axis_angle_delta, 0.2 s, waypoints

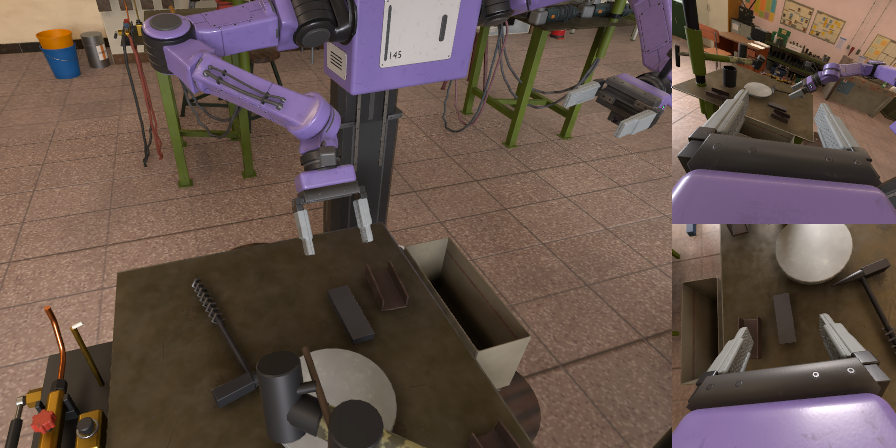R 498 -371 132, 64 -5 -77, -6 -100 1, 94. L 556 80 313, 9 -99 -7, -99 -10 12, 94. Camera 1020 -630 618, -71 35 -61, 42 91 2

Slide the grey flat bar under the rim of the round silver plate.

right position: 0.8 0.4 -5.6; rotation: 0.31 0.95 0.00 3.0
left position: 0.0 0.0 0.0; rotation: -0.60 0.01 -0.80 0.1
